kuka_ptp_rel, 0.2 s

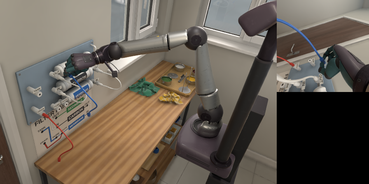R joints 4 26 29 84 -102 -30 46, 640 316 561, 65 36 -67, 1 88 48, 3, tips 18 33 107, 18 57 109, 6 45 63, -10 42 56, -22 42 51. Torso joints 805. Camera -39 939 1108, 38 -73 -57, -85 -51 9

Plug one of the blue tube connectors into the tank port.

PTP_REL {A1 -8.34, A2 5.57, A3 -5.96, A4 -8.91, A5 -11.64, A6 -3.01, A7 11.24}
GRIP(0.0)
